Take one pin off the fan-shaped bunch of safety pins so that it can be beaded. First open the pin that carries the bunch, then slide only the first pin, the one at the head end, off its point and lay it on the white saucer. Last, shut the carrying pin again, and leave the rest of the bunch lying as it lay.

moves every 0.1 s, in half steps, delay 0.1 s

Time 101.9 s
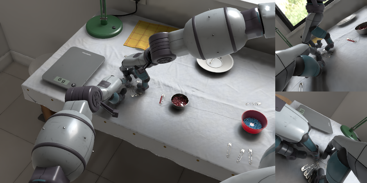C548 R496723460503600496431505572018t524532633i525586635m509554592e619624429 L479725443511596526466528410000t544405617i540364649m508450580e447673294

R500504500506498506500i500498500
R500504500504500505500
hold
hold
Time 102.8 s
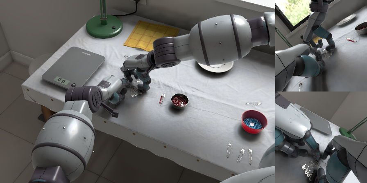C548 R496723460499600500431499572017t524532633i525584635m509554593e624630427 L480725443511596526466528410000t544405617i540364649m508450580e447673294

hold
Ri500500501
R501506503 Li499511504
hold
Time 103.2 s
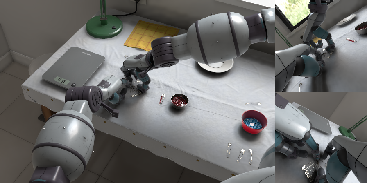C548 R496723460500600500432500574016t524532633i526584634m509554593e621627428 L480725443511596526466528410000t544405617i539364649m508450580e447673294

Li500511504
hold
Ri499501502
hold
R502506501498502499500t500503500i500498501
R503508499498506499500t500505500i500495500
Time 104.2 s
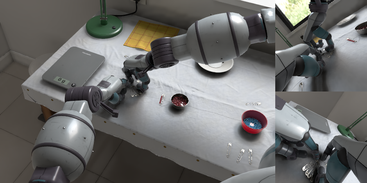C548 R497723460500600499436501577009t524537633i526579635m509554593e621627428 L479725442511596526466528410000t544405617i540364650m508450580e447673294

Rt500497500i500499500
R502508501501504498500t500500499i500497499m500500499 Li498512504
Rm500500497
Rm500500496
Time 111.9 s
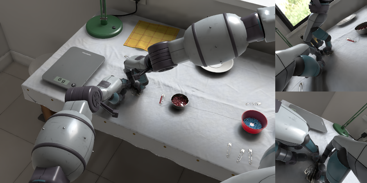C548 R496724460499600502444497583000t524545632i528567635m509555580e618625429 L479725442511596526466528410000t544405617i540364650m508450580e447673294

R499506502500496500500i500496498m500499504
R501506503500494500500
R501506503500494500500m500500502
R500506504500496500500m500500502
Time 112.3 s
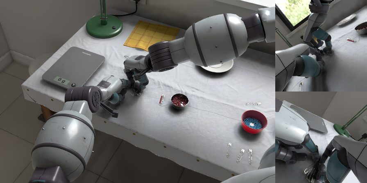C548 R496723460498600502442497581000t524545633i528567635m509555583e619625429 L479725442511596526466528410000t544405617i540364650m508450580e447673294

R500506504500496500500 Li498510503
hold
hold
hold
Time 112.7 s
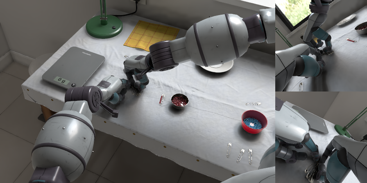C548 R496723460498600502440497580000t525545633i528567635m509555585e620626428 L479725442511596526466528410000t544405617i540364650m508450580e447673294

Li499510503
hold
hold
hold
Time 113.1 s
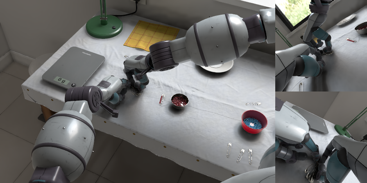C548 R496723460498600502440497580000t525545633i528567635m509555585e620626428 L480725442511596526466528410000t544405617i540364650m508450580e447673294

R501504503497498498500
R498504503492498493500
R498504503491500492500t500502499i501497499
R498504503491500492500
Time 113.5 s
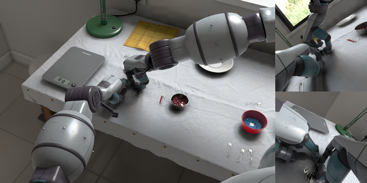C548 R496723460500600500439500579000t525544633i528567635m509555585e618624429 L479725442511596526466528410000t544405617i540364649m508450580e447673294

R500504504491500492500
R498504503491500495500m500500499
R499504502495500497500
hold
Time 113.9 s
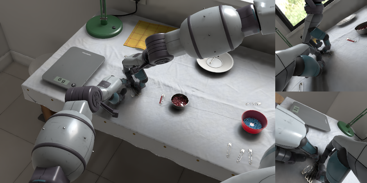C548 R496723460505600493440508579000t525544633i528566635m509555585e614619429 L479725442511596526466528410000t544405617i540364649m508450580e447673294

hold
R499504502494500494500
R498504503489500491500
R498504503487500490500
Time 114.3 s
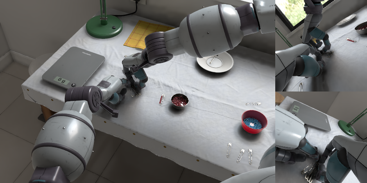C548 R496723460506599491440511579000t525544633i528567635m509555584e612617429 L479725442511596526466528410000t544405617i540364649m508450580e447673294

R498504503487498490500 L497520501
R498504503492488493500
R496504502498476496500 Li500509503
R496506502498472499500
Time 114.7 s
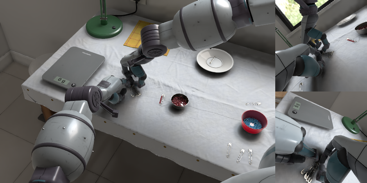C548 R496723460513598484438521576000t525544633i528566635m509555584e607613430 L479725442511596526466528410000t544405617i540364649m508450580e448673294

R496506502498474499500
R497506501500482500500 Li499509504
hold
hold
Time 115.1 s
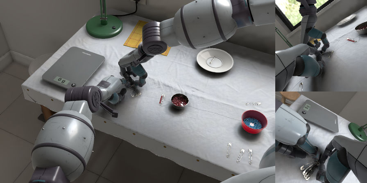C548 R496723461516598487427521565000t525545633i528566635m509555584e608613430 L479725442511596526466528410000t544405617i541364649m508450580e447673294

Li499509503
Li499510503
hold
Li499509503
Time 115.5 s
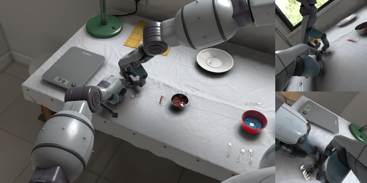C548 R496723461515598487426520564000t525545633i528566635m509555584e608614430 L479725442511596526466528410000t544405617i540364650m508450580e447674294

hold
hold
hold
Li499509502
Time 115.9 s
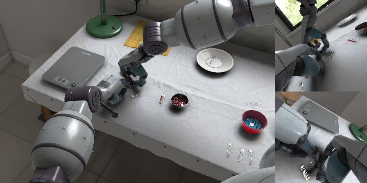C548 R496723461515598487426520564000t525545633i528566635m509555584e608614430 L479725442511596526466528410000t544405617i540364650m508450580e447674294

hold
R498506499502492501500
R498506499502484504500
R500506500503480507500 Li498510503
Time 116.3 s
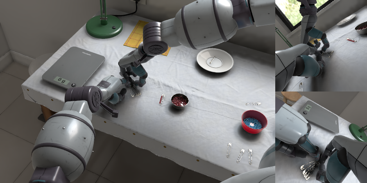C548 R496723461515598488425520563000t525545633i528566635m509555584e608614430 L479725442511596526466528410000t544405617i540364649m508450580e447673294

R500506500505480508500 Li498511504
R500506500507484509500t499504499i500497499
R498506499505486508500
R498506499504492505500t500505498i501496498m500500498
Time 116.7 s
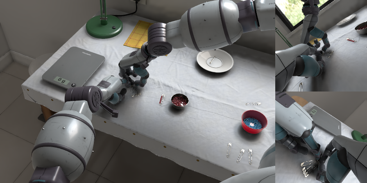C548 R495723461511599493416513553000t525545633i528566635m509555584e614619429 L479725442511596526466528410000t544405617i540364649m508450580e447673294

R498506499502496501500 Li499510504
Rt500506497i501494497m500501497
hold
Rm500501497
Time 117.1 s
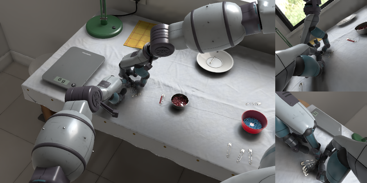C548 R495723461509599495414510550000t525546633i528566635m509555582e616621429 L479725442511596526466528410000t544405617i540364650m508450580e447673294

R500506500
hold
R500506500500500500500
R502506501502500504500 Li498509503
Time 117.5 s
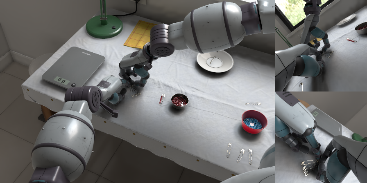C548 R495723461509599495414510550000t525546633i528566635m509556579e616621429 L479725442511596526466528410000t544405617i540364650m508450580e447674294

R502506501503500507500t500505498i501495498
R502506501505502508500
R502506501505506508500
R503506499503512507500
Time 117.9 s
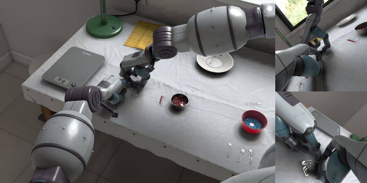C548 R495723461504600497415505552000t525546633i528566635m509556579e620625428 L479725442511596526466528410000t544405617i540364650m508450580e447674294

R502506501502516504500
R500506500502520501500
R500506500501524498500
R500504500500526500500
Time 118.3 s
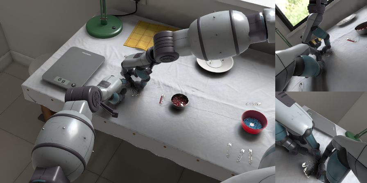C548 R496723460502600498422502562000t525547633i528566636m509556579e622629428 L479725442511596526466528410000t544405617i540364650m508450580e447674294

R502504501500526500500 Li499510503
R502504501500518500500t500503499i501496498m500499501
hold
R499504502m500499503
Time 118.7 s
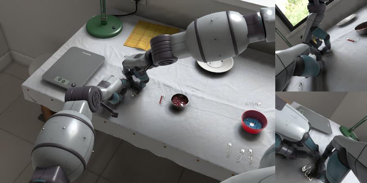C548 R496723460501600498432503574000t525547633i528565636m509555580e620627428 L479725442511596526466528410000t544405617i540364650m508450580e448674294

hold
hold
R499504502502492501500
R499506502505482503500
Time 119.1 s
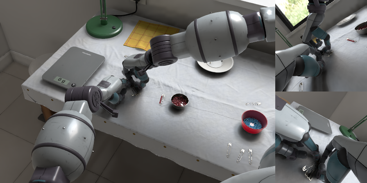C548 R496723460501600498432502573000t525547633i528565636m509555582e620626428 L479725442511596526466528410000t544405617i540364649m508450580e448673294

R499506502506478506500
R499506502504480505500
R499506502502486504500
hold
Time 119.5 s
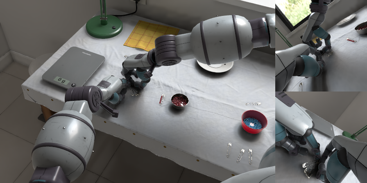C548 R496723461498600502422497563000t525547633i528566636m509555582e625633427 L479725442511596526466528410000t544405617i540364650m508450580e447673294

Rt500504498i501495497m500500499 Li499509503
hold
Rm500501498
hold
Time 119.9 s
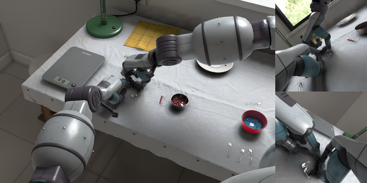C548 R495723461497600502422497562000t525547632i528566636m509555581e626635427 L479725442511596526466528410000t544405617i540364650m508450580e448673294

Rt499502499m500501498
R500506500500502500500i500496498m500500501 Li500509503
R500506500500506500500
R500506500500510500500
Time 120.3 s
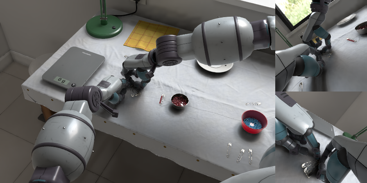C548 R495723460497600502422497563000t525547632i528566636m509556580e626635427 L479725443511596526466528410000t544405617i540364649m508450580e448673294

R499506502501512498500m500499502
R501506503501512498500
R501506503500510500500
R502506501500508500500
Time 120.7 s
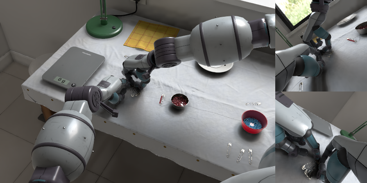C548 R496723460497600502428497569000t524547632i528565636m509555583e625632427 L479725443511596526466528410000t544405617i540364649m508450580e448673294

hold
hold
L501504503489502507500
L501488505486502508500
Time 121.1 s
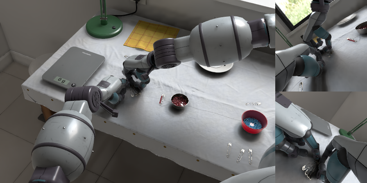C548 R496723460497600503429496571000t524547632i528565635m509555583e624632427 L479725443511596525466527410000t544405617i540363649m508450580e448673294

L500478507489502507500
L500472504i500505502
R500504500 L497468498i500501501e493470503
L497468493i500494498e488472497
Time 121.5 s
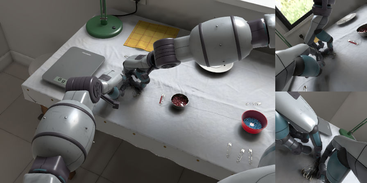C548 R496724461498600502429497571000t524547632i528564635m509555583e624632427 L479720443508598520465522409000t544405617i540372653m508450580e448668297

L496472491i500492497
L494476490
L497484493
hold
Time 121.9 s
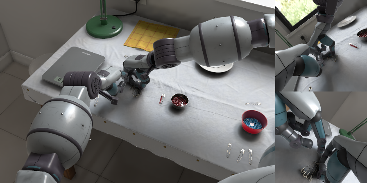C548 R496724461498600502429497571000t524547632i528564635m509555583e624632427 L478714441507598520464521409000t544405617i540365650m508450580e445664295

hold
hold
hold
hold
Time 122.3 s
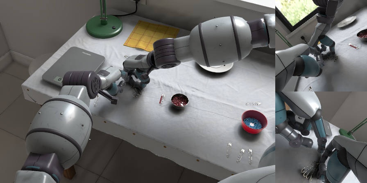C548 R496724461498600502429497571000t524547632i528564635m509555583e624632427 L478714441507598520464521409000t544405617i540364650m508450580e445663295

R500500500
hold
hold
Rt501503499
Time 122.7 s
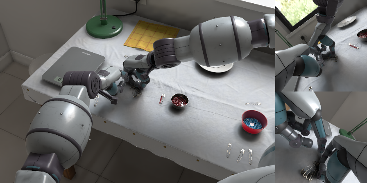C548 R496723460498600502429497571000t524547632i528564635m509555583e624632427 L478714441507598520464521409000t544405617i540364650m508450580e445663295

L500500500
Rt501502500i500499500
R500504500t500501500i500499500
Rt500499500i500501500
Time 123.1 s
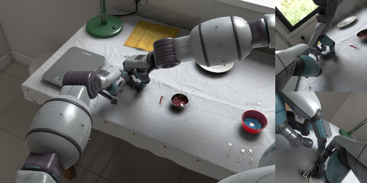C548 R496723460498600502429497571000t524547633i528564635m509555583e624632427 L478714441507598520464521409000t544405617i540364650m508450580e445663295

hold
Rt500499500i500502500
Rt500498500
Rt500494500i499506501
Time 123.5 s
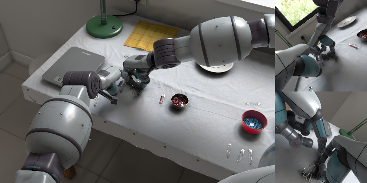C548 R496724460498600502429497571000t524546633i528565634m509555583e624632427 L478714441507598520464521409000t544405617i540364650m508450580e445663295

Rt500489502i498514501m500500505
Rt500486501i497518501m500500507
Rt501487501i498516500m499500507
Rt501490501i498510500m499500505
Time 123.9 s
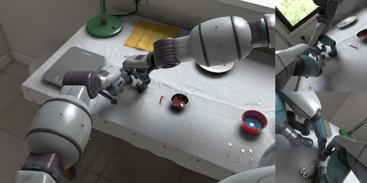C548 R496724460498600502429497571012t524535633i526580635m509554588e624632427 L478714441507598520464521409000t544405617i540364650m508450580e445663295

Rt500501501i500500501m500500504
Rt500502501
Rt500503500i501496500m500500501
Rt500504500i501496500
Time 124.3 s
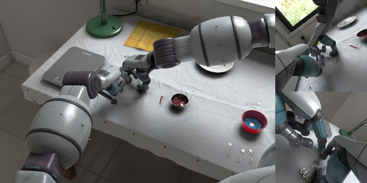C548 R496723460498600502429497571016t524533633i526583635m509554593e624632427 L478714441507598520464521409000t544405617i540364650m508450580e445663295

hold
hold
Rt500498500
Rt500500499i500498499m500500499
Rt500502499i500496499m500499496
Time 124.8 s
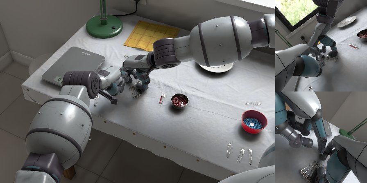C548 R496723460498600502429497571011t524535633i526580635m508554593e624632427 L478714441507598520464521409000t544405617i540364650m508450580e445663295

Rt500503499i500496498
Rt500503499i500496499m500500496
R500500500t500503500m500500496
Rt500500502i499504502m500500503
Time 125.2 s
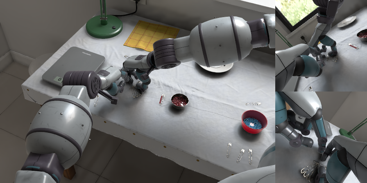C548 R496724460498600502429497571006t524538631i527575633m508554588e624632427 L478714441507598520464521409000t544405617i540364650m508450580e445663295

R499492502t500499502m500500503
R502478501t500498502
R506472506500498500500m500501502
R515476514500492500500t500499500m500501502
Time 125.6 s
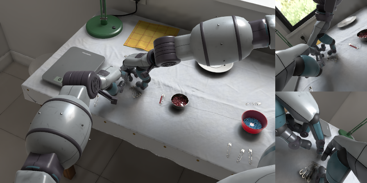C548 R496721461498600502429497571009t524537634i526579635m508554591e626634427 L478714441507598520464521409000t544405617i540364650m508450580e445663295

R521484519500486500500
R526492523500482500500m500500501
R526492523502480501500
R528492524502482501500
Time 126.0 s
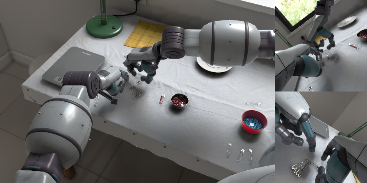C548 R500717465497600503422496562010t524537633i526580635m508554592e633650423 L478714441507598520464521409000t544405617i540364650m508450580e445663295

R524494519502486501500
R513498510500492500500
hold
R499498502500500500500
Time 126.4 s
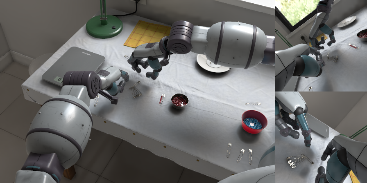C548 R504716468496600503417495555010t524537633i526580635m508554593e638659419 L478714441507598520464521409000t544405617i540364650m508450580e445663295

hold
R498502499500502500500 L488498505
R494506494500504500500 L463496511
R491508492500508500500 L443494517503500499500
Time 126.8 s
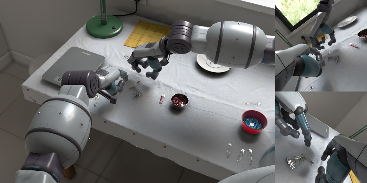C548 R504717468496600503417495556010t524537633i526580635m508554593e638659419 L476714442507598520464521409000t544405617i540364650m508450580e445664295

R491510492498508499500 L437492520e508488514
R492508493498508499500 L437492520503500499500e508476518
R494508494501508498500 L436488522e514482520
R492508493501508498500 L437494520503500499500e519490523
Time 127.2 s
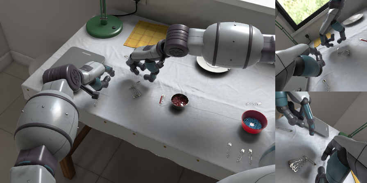C548 R502718466497600502421496561010t524537633i526580635m508554593e636656421 L463712446508597521464523409000t544405617i540364650m508450580e447662298

R491510492498508499500 L437492520e521482527
R491508495498506499500 L446494517e519480523
R497504498500504500500 L473496510
hold
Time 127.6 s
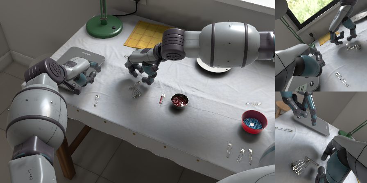C548 R500720465498600502424497565010t524537633i526580635m508554593e634651423 L451711450509597522464524410000t544405617i540364650m508450580e452659304

hold
hold
hold
R500500500 L500500500
R502498497
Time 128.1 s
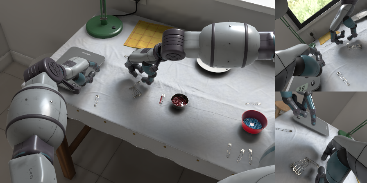C548 R500720465498600502424497565010t524537633i526580635m508554593e634651423 L451711450509597522464524410000t544405617i540364650m508450580e452658304

hold
R501498498
hold
hold
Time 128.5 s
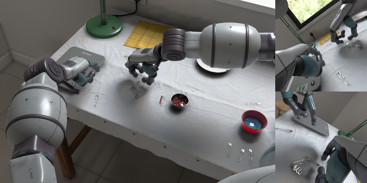C548 R501720465498600502424497565010t524537633i526580635m508554593e634652422 L451710450508597522464524410000t544405617i540364650m508450580e452658304

R496502495500502500500
R492504490
R488506488500504500500
R490508489
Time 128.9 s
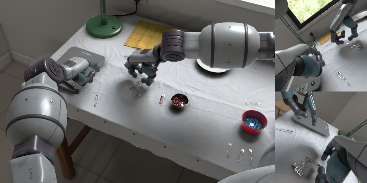C548 R500720464498600502425497566010t524537633i526580635m508554593e633650423 L451710450508597522464524410000t544405617i540364650m508450580e452658304

R492510490500502500500
R495510492498502499500
R499508497
hold
